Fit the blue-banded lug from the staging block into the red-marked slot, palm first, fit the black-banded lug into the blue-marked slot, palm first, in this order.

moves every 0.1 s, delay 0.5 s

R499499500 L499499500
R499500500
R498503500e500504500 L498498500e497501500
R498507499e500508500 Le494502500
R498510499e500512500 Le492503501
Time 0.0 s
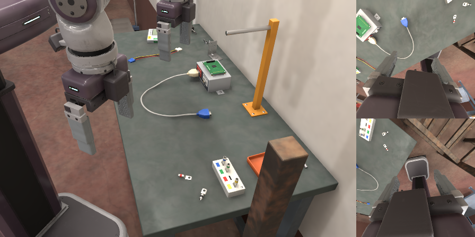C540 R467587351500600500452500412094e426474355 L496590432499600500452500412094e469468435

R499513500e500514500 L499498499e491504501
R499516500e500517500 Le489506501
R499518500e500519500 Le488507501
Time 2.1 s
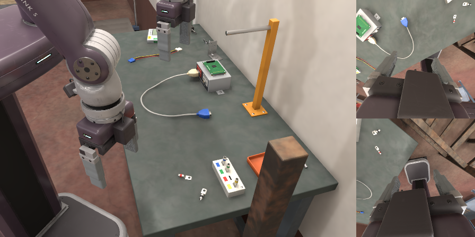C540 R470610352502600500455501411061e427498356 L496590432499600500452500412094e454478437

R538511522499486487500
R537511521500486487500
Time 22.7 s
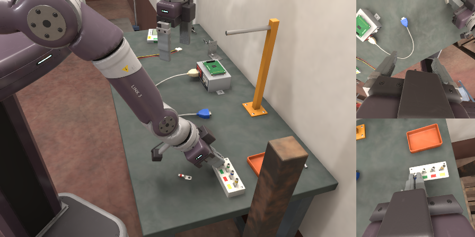C540 R524643383561577518528500404007e450541369 L496590432499600500452500412094e454478438

R499499500500500500500
R498499499
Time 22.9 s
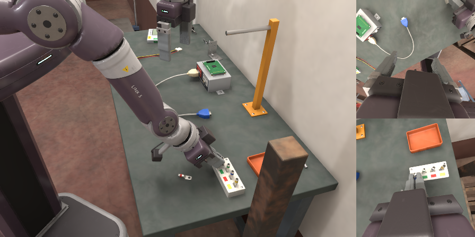C540 R524643383561577518528500404007e450541369 L496590432499600500452500412094e454478438

R498497500
R498491500
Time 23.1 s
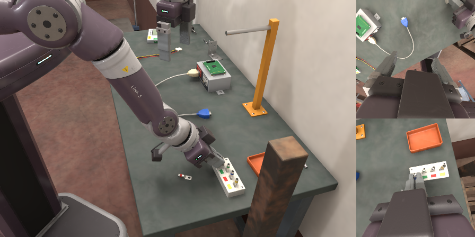C540 R524643383561577517528500404012e450541369 L496590432499600500452500412094e454478438

R498484500
R495476498
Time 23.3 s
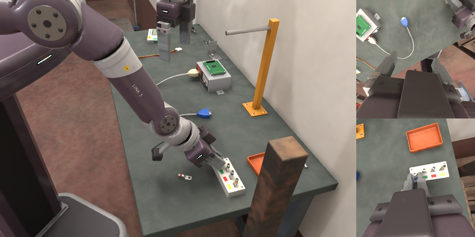C540 R525643383561578517528500404014e450541369 L496590432499600500452500412094e454478438

R491469497
R486467496
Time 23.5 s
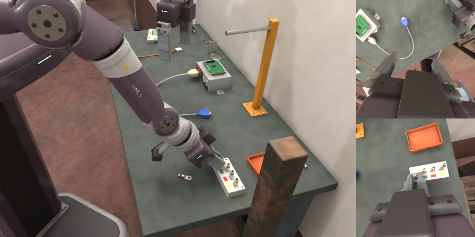C540 R524643383561578517528500404014e450541369 L496590432499600500452500412094e454478438

R483468495
R485475496
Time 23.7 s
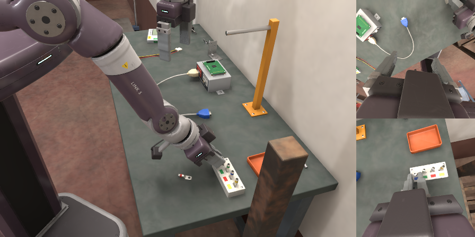C540 R524640383561577517528500404014e449538369 L496590432499600500452500412094e454478438

R490483497
R495491498
